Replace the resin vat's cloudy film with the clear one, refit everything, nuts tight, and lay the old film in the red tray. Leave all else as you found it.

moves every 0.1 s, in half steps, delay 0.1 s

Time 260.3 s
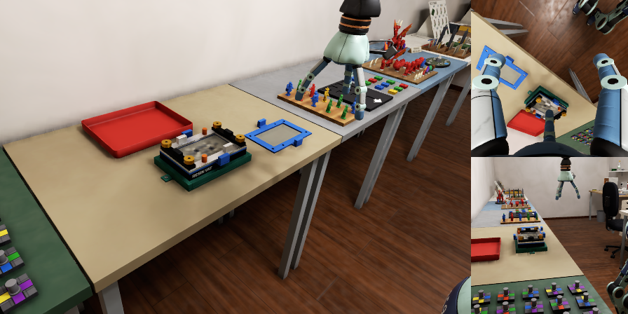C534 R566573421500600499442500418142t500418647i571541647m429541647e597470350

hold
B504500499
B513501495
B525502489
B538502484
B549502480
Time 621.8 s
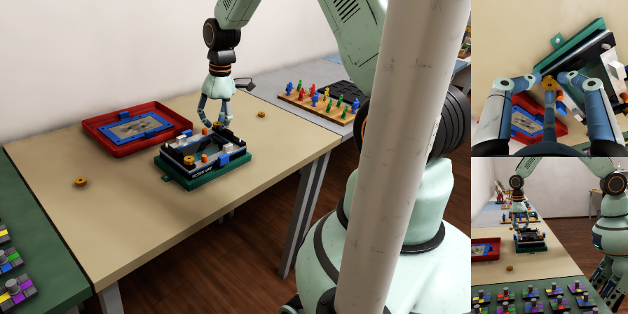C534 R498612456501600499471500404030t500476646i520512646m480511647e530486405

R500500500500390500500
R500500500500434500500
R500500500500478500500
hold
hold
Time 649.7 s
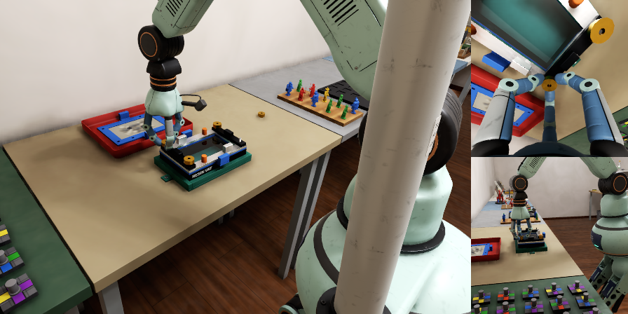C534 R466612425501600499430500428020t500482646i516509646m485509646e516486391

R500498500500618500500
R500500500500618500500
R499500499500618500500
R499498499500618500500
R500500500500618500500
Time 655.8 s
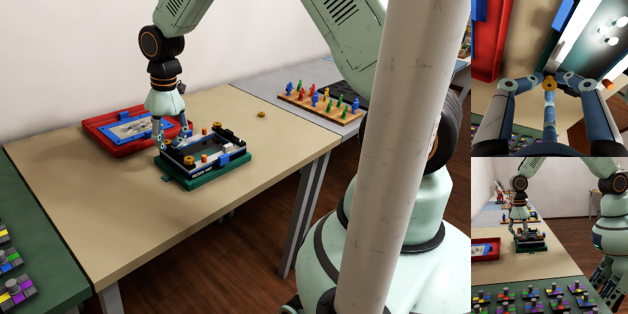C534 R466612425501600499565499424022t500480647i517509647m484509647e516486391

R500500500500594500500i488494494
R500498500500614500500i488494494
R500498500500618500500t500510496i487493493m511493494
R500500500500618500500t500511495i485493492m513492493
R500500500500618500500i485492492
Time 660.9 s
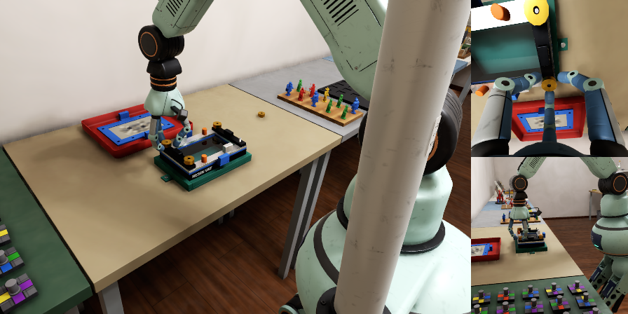C534 R466612425501600499402500478031t500477647i521512646m480512646e516486391

R500500500501382501500
R500500500501384501500
R500500500500380500500
R500502500500382500500
R500502500500382500500i502499501
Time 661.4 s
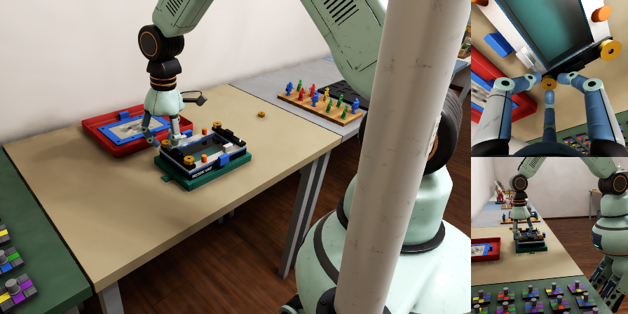C534 R466612425501600499478499403030t500477647i518512645m480512646e516486391

R500500500501384501500i502500501
R500500500501390501500
R500500500500432500500
R500500500500476500500
hold
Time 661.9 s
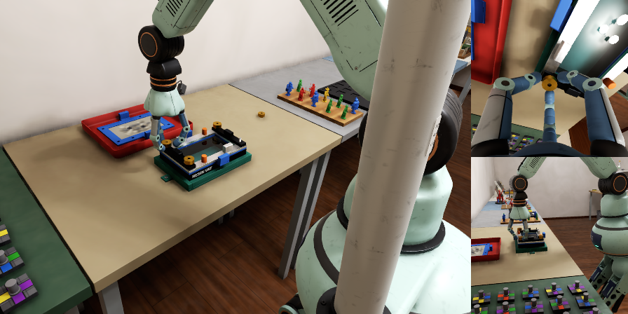C534 R466612425501600499568499427031t500477647i521512646m480512646e516486391

hold
Rt500505500i496498500m503498500
R501500501500502500500
R501500501500504500500t500505500i496498500m503498500
R500500500500504500500t500505500i496498500m504498500
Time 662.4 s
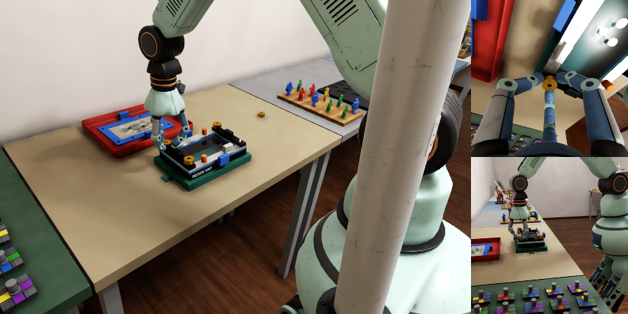C534 R466612425500600499568499427024t500481647i518510647m482510646e516486391

R500500500500504500500t500500499i496498500m501499500
R500500500500512500500t500503498i496498498m503498498
R500502500500550500500t500508496i490494494m509494495
R500502500500592500500t500513494i485492491m515491492
R500500500500614500500t500513494i484492491m515490492
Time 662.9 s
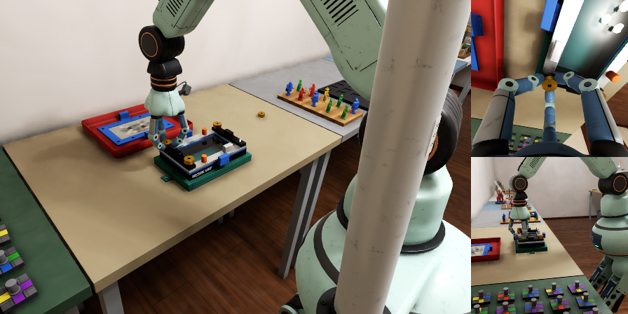C534 R466612425500600499544499410020t500482646i516509646m484510646e516486391

R500500500499616499500
R500500500499618499500
R500500500500618500500
R500500500500616500500
R500500500500616500500
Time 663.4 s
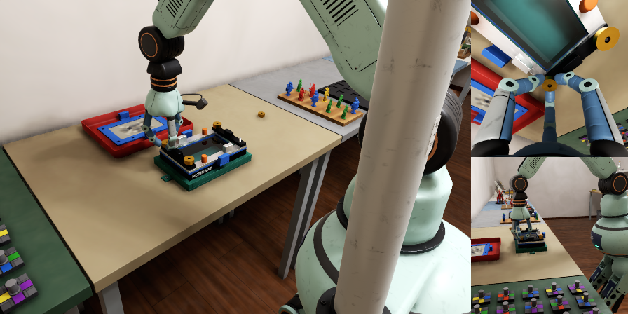C534 R466612425500600500440500420020t500483646i515509646m485510646e516486391

R500500500499618499500
R500500500499616499500
R500500500500616500500
R500500500500618500500
R500500500500618500500
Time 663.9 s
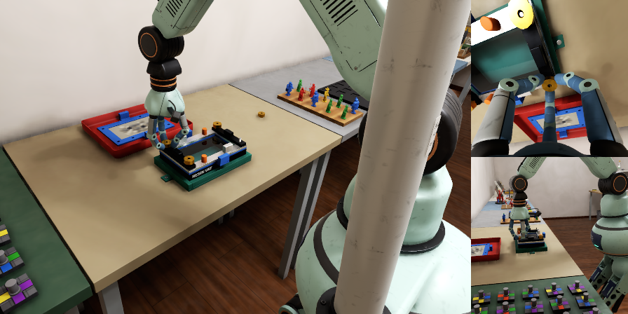C534 R466612425501600499402501518020t500483646i515509646m485510646e516486391

R500500500500616500500m513489492
R500500500500614500500
R500500500500616500500
R500500500500616500500
R500500500500616500500
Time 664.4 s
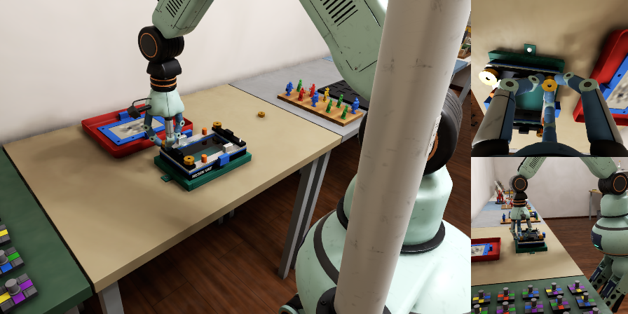C534 R466612425501600499473501596020t500483646i515509646m484509646e516486391

R500500500500618500500
R500500500500618500500
R499500501500616500500
R499500501500618500500
R499500501500618500500i480496491m510489493
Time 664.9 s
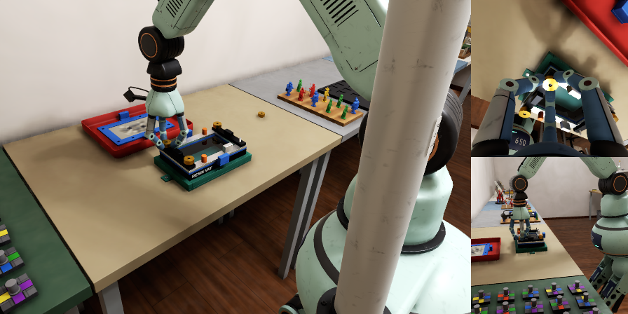C534 R466612425501600499574500567019t500483646i518505646m487511645e516486391

R500500500500608500500i481501492m509485493
R503500500500570500500i480505493m507482493
R503498500500524500500i480506493m506480493
Ri480507493m505479492
Ri479508493m505478492
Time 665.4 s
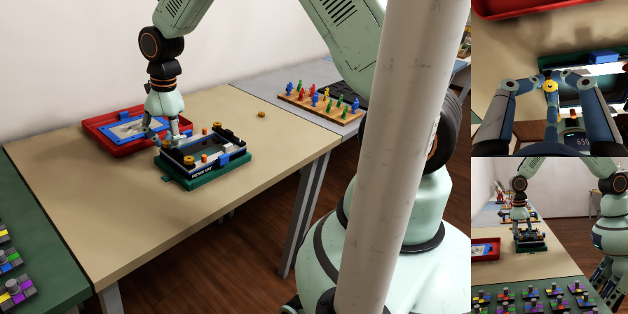C534 R466612425500600499599500511019t500484646i517501645m489514645e516486391

Rt500509496i485504495m507486494
R501500499t500503499i495501499m502495499
Rt500499500i501500500m499501500
Rt500497500i502502500m497501500
Rt500496500i503504500m495502500
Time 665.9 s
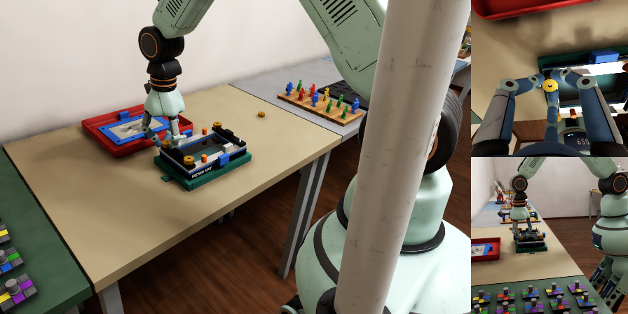C534 R466612425500600499599500511022t500482646i519500645m488515645e516486391

hold
Ri502502500
Rm496502501
hold
Rm495502502
hold
Rm495503502
Rm494503502
R501498499
R501486499
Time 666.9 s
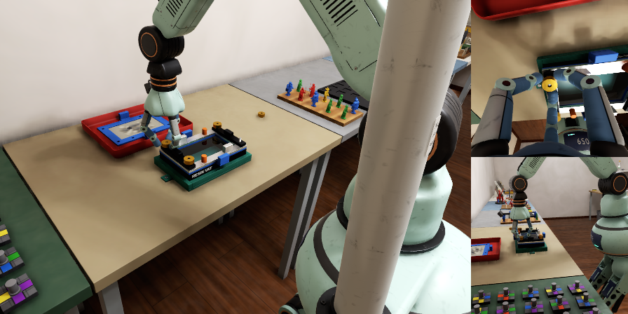C534 R466612425500600499599500511028t500478646i522503645m486516644e516486391

R504476504
R517474522500488500500i500501500m498500501
R534480542500476500500t500499500i499505501m500496500
R551490564500464500500t500498500i499506501m500495500
R563496577501456499500i499506501
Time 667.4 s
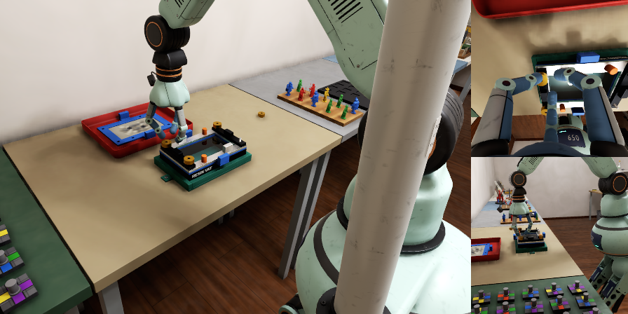C534 R470607430500600499598500519031t500478646i522505645m480517646e520484392

R569498583501452499500m499498500
R570500582500452500500i500503500
R572500584500450500500m499499500
R570500585501450499500i500501500
R567500582503452500500
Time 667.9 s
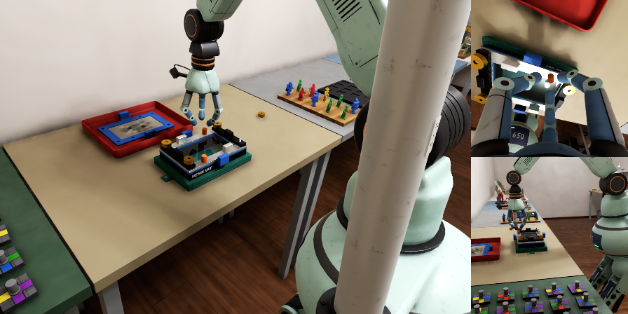C534 R489607452500600499580501560031t500476646i521512646m480513646e528485401

R567500582501452499500
R570500585501450499500
R569498583500450500500
R572500584500450500500
R569500583501452499500
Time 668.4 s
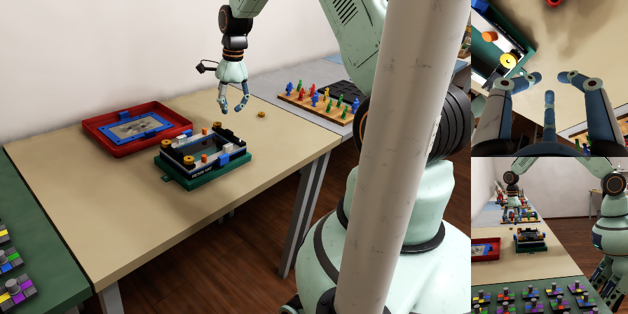C534 R508606475500600499544501590032t500476646i521512646m479512646e536490413

R569500583501452499500
R567500582501450499500
R567504582501450499500
R565514579501452499500
R556540566500454500500
